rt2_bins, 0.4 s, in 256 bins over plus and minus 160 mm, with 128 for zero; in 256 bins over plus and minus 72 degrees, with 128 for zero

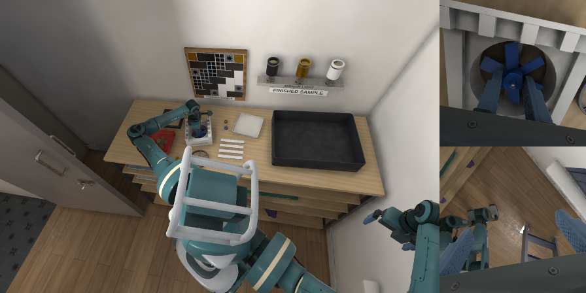R 362 -441 283, 0 0 -100, 0 -100 0, 110. L 379 487 44, 0 1 -100, -72 -69 -1, 28. Base. Camera -67 -175 1055, 37 41 -84, 66 -75 -7

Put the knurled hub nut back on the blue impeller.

0 128 128 128 128 128 128 0 128 128 137 128 128 128 165 128 128 128
